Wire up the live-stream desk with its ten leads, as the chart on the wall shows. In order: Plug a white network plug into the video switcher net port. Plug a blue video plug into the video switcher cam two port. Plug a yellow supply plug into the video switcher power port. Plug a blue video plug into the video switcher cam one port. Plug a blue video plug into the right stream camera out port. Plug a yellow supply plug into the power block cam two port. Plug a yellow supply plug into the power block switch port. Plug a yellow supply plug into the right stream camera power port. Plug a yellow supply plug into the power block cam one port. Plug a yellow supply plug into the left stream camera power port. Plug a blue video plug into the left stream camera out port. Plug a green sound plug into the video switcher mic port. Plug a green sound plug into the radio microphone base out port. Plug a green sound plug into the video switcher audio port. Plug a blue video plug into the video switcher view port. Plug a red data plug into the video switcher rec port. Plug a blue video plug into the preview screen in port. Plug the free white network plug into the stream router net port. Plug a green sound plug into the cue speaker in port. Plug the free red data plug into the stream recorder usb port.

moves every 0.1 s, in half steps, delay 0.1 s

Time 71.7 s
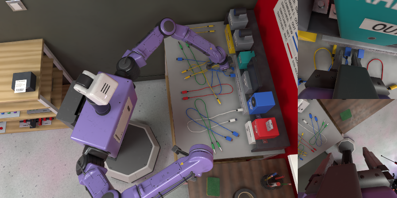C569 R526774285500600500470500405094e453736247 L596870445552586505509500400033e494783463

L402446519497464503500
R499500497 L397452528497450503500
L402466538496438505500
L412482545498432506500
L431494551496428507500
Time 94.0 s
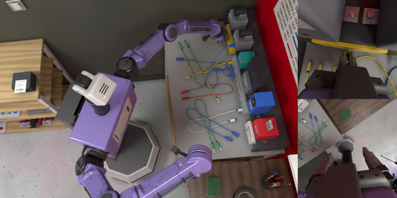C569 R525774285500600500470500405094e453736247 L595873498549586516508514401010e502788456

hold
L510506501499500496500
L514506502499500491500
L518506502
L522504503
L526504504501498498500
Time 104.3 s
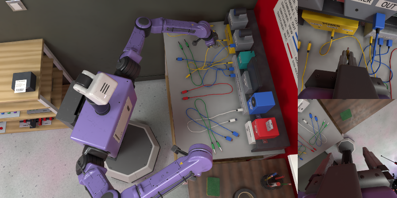C569 R526774286500600500470500405094e453736247 L582866480551586502507499400010e474794472

L570552524503498497500
L558534521
L545522510
L527512502
hold
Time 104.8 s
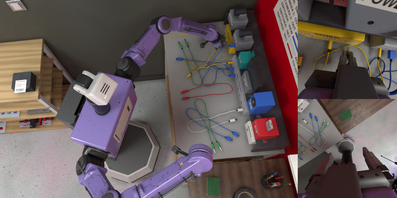C569 R526774285500600500470500405094e453736247 L593874483552586504508500400010e494783462

L504500501
hold
L500500500
hold
hold
L502500501
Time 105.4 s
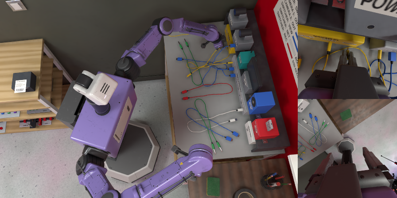C569 R526774286500600500470500405094e453736247 L593874483552585504508500400010e495783462

L506498500500498500500
L510498501
L515498500
L515498500
L515500500
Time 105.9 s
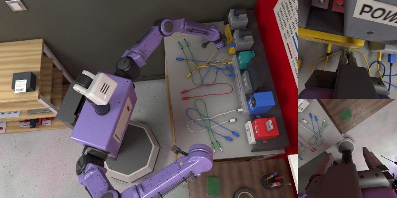C569 R526774286500600500470500405094e453736247 L595873483552585504509500400010e497784460

L514500502
L516500501
L520500502
L523500501
L524500503
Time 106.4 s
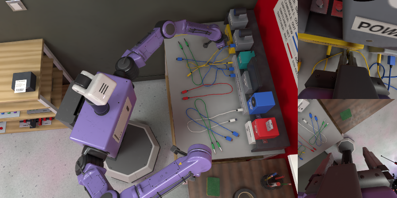C569 R525774285500600500470500405094e453736247 L596873483551586504508500400010e500785458

L528500503
L532500504501498496500
L536502505
L534500505
L539500504
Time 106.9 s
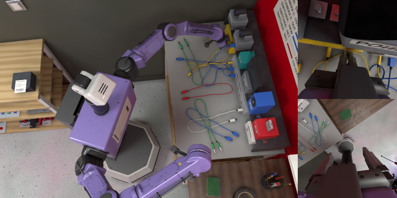C569 R525774285501600500470500405094e453736247 L598873483549587504508500400010e502786456

L541500505
L508510502500500500500
hold
hold
hold
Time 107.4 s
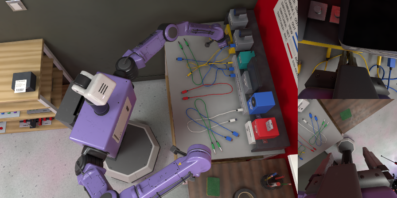C569 R525774285500600500470500405094e453736247 L598873484548587504508500400010e502787456

hold
R507502504 L506510500
L506510502
L504506501
L502504501497500501511
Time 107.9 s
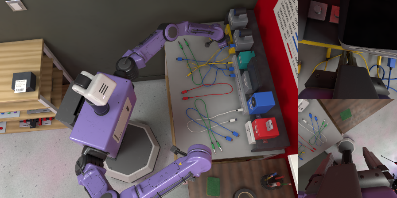C569 R525774285500600500470500405094e453736247 L598873484549587504508500400010e502787456

hold
L501504503
L501504504
L499502504
L495498503
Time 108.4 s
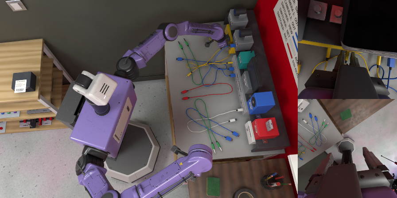C569 R526774286500600500470500405094e453736247 L598874484548588503508499400021e502786456

L485488500
L467472498
L449456496500500500503
L433438491e386498575
L427424485498504499500e355560580
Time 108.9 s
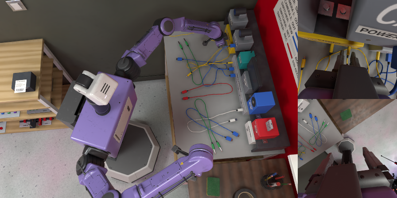C569 R526774286500600500470500405094e453736247 L593869484548588504509499400024e496782461

L420414481498508499500e341612565
L414406481500514500500e358628537
R501500498 L404418480502524501500e376610515
L399434476504536501500
L407462468503552503500
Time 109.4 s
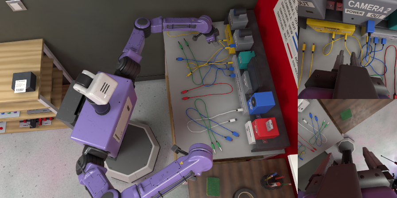C569 R526774286500600500470500405094e453736247 L574852479548588497496499400024e463803473

L422478462503564503500
L438494457501572504500e468526494
R501500503 L448500452501576504500e483518495
L453502449501578504500e493512496
L451502449501580504500
